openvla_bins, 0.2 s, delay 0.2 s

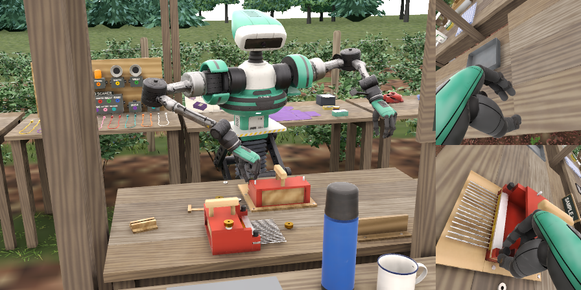R 122 126 1700, 4 97 25, 99 -1 -12, 4, tips 16 33 124, 16 59 126, 6 44 65, -10 42 58, -21 41 53. L 676 -48 1883, 4 96 29, -44 -24 86, 32, tips 15 -23 124, 24 -70 126, 6 -70 125, -10 -40 66, -21 -39 59. Base. Camera 1505, -3 -96 -28

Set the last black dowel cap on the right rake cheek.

128 128 128 128 128 128 0 128 128 128 128 128 128 128 128 128 128 128 128 128 128 128 128 128 128 128 128 128 84 128 128 128 128 128 128 128 128 128 128 128 128 128 128 128 128 128 128
